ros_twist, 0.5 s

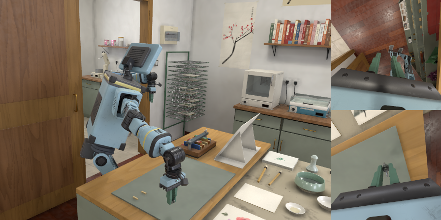R 106 -860 72, -1 0 -100, -91 -42 1, 17. L 342 307 240, 0 0 -100, 1 -100 0, 30. Base. Camera -266 -1772 742, 32 91 -26, 94 -33 4

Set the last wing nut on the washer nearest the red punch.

right_twist: {linear: {x: 0.037, y: 0.061, z: 0.018}, angular: {x: 0.00, y: 0.00, z: 0.10}}
right_gripper: {position: 0.010}
left_twist: {linear: {x: 0.000, y: 0.000, z: 0.000}, angular: {x: 0.00, y: 0.00, z: 0.00}}
left_gripper: {position: 0.030}
cmd_vel: {linear: {x: 0.000, y: 0.000}, angular: {z: 0.000}}
